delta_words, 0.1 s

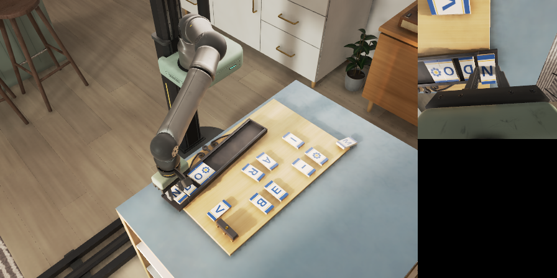R -182 1035 696, 0 100 1, -70 1 -72, 35. Base. Camera 1091, -5 75 66, 100 7 0

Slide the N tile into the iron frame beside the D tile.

R left 6 down 12 near 1 tipnear 1 close 10 B500500500
